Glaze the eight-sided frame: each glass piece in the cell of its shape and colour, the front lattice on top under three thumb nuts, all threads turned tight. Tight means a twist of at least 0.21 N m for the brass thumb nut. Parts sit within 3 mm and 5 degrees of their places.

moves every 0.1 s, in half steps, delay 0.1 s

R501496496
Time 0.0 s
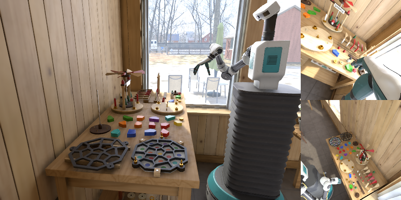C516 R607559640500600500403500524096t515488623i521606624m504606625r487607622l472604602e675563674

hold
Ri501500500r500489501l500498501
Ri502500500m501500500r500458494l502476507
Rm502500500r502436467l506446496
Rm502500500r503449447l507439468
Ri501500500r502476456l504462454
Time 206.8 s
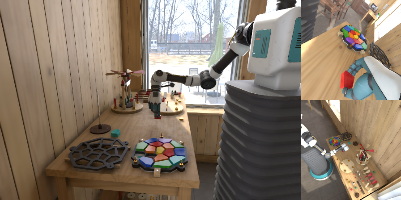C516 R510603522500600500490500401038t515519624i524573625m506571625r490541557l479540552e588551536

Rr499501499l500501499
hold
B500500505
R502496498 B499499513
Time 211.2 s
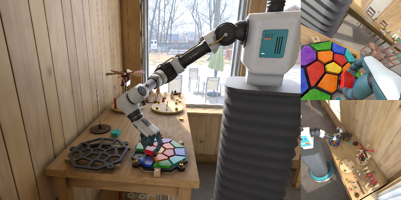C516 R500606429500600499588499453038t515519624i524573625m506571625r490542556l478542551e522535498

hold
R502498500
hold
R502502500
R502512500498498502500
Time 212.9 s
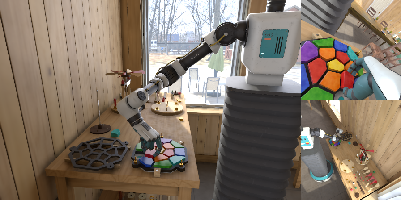C516 R499611429500600498589499454038t514519624i524573625m506572626r490543556l478542551e525538496

Rt500499500i500499500m501500500
Rt500498500i500502500m501502500
R502494500t500496500i500504500m500504500
R502482500t500491500i500511500m500513499r500499502l500499501
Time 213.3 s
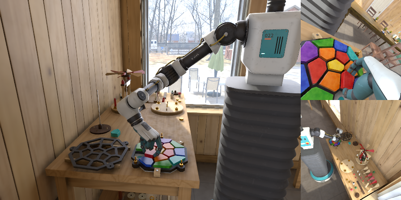C516 R499611429500600498589499454043t514516624i524575625m507574626r490543556l478542551e524538497

R498468498500502500500t501490500i500511500m500513499r500497503l501497503
R483460492500512500500t501494500m500509500r500498506l500499504
R468458487500522500500m500503500r500499504l501499503
R453468483502532500500l500501504
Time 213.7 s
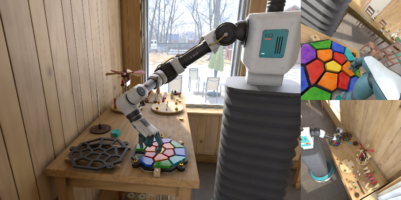C516 R496605428499600498586499448063t515508624i524586625m507586625r490540561l478540554e521533498

R447478482502538500500i499500500r500500502l501499504
R443488481500542500500r500500502l501499504
R443490481500542500500r500500502
R443490481500542500500r500500502
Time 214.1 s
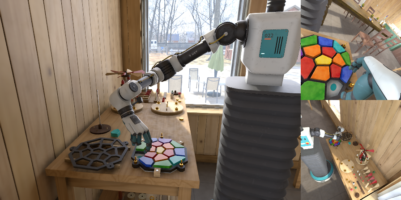C516 R485602425499600499569500428063t515508624i523586625m507586625r490540564l479539559e519531496

R443492481500542500500r500500502
R441492480500542500500r500500502
R443492481500542500500
R443490479502542500500
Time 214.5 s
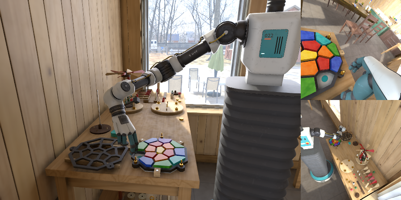C516 R475601422500600499550499414063t515508624i523586625m507586625r490540566l479539559e519532493

R443490481502542500500
R445490481502540500500
R449492482500538502500
R456492486500532502500
